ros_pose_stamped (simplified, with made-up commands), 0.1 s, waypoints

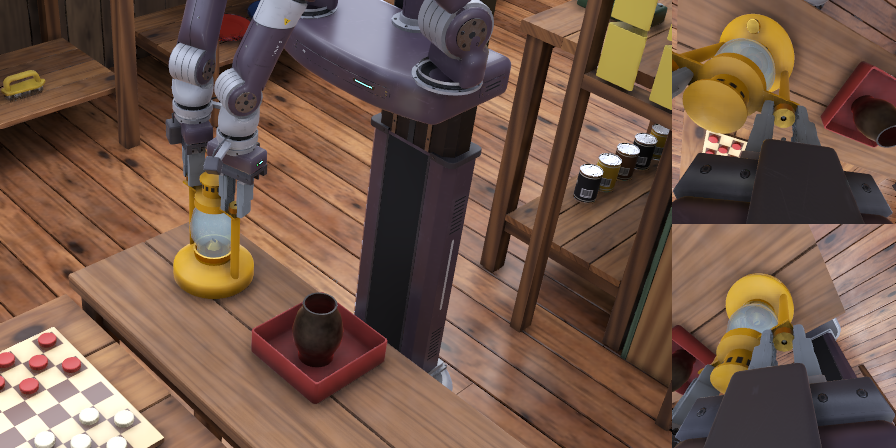R 440 -65 997, 0 0 -100, -39 -92 0, 23. L 442 59 997, 0 0 -100, -23 97 0, 25. Base. Camera 1351 1140 1983, -60 -55 -58, -71 70 8
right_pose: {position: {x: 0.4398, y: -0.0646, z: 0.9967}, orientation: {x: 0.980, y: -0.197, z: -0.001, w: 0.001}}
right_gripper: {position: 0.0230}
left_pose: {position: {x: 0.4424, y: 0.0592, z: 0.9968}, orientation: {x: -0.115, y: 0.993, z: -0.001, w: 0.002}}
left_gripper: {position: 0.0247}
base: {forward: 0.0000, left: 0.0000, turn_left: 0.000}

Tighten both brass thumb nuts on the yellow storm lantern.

right_pose: {position: {x: 0.4406, y: -0.0641, z: 0.9959}, orientation: {x: 0.939, y: -0.344, z: -0.003, w: -0.003}}
right_gripper: {position: 0.0000}
left_pose: {position: {x: 0.4414, y: 0.0600, z: 0.9960}, orientation: {x: 0.038, y: 0.999, z: -0.002, w: 0.001}}
left_gripper: {position: 0.0000}
base: {forward: 0.0005, left: -0.0006, turn_left: 0.001}
